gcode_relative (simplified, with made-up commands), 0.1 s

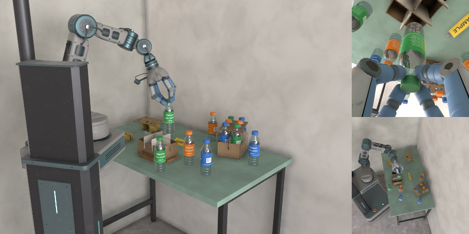R 379 -223 275, -3 -43 -90, 78 -57 25, 24, tips 0 -21 156, 22 0 157, 0 21 156, -21 0 157. Base. Camera -1210 -688 696, 92 25 -29, 26 -97 -1

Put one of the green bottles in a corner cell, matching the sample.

G91 G1 X1.1 Y-0.5 Z-8.8 A0.0 B0.0 C0.0 S9.1
